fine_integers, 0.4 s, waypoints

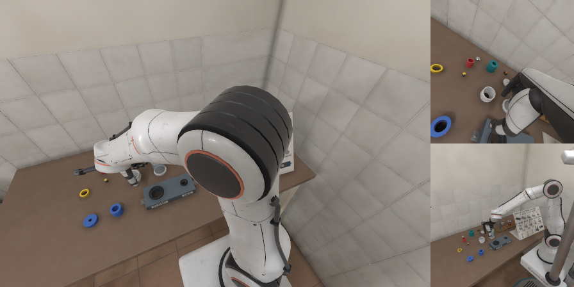R 541 266 118, -1 2 -100, 99 -12 -1, 46, tips 21 20 177, 21 112 178, 9 62 105, -14 57 94, -31 56 85. Base. Camera 15 125 737, 64 -28 -71, -40 -92 0
54081,26615,11830,-23363,-20743,-68,4594,2129,1990,17678,2125,11208,17812,893,6220,10541,-1413,5688,9398,-3050,5579,8502,0,0,0

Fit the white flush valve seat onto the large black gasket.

59898,29303,10075,-22387,-21937,7,4230,2129,2190,17678,2121,11021,17814,893,6120,10541,-1413,5788,9398,-2950,5579,8502,-2,-4,-2
